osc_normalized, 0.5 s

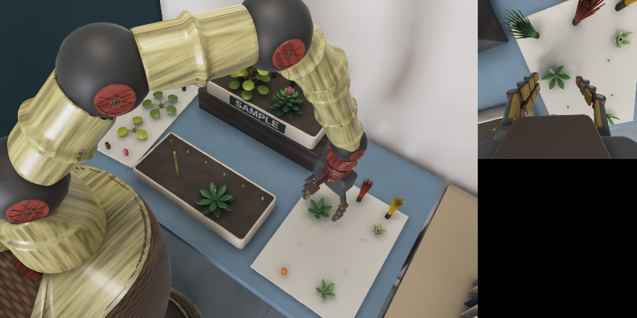R 548 -325 62, 0 0 -100, -25 -97 0, 84. Base. Camera -54 -436 1053, 48 32 -82, 58 -81 3

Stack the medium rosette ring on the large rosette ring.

[-0.001, 0.009, -0.055, 0.000, 0.000, 0.000, -0.27, 0.000, 0.000, 0.000]
